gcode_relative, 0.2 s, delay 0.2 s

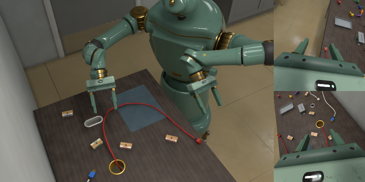R 747 -68 186, 56 51 -66, 68 -73 0, 70. L 521 293 164, 38 67 -64, 87 -50 -1, 70. Camera 1307 419 1075, -58 -35 -74, -49 87 -2

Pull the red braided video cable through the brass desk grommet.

M2
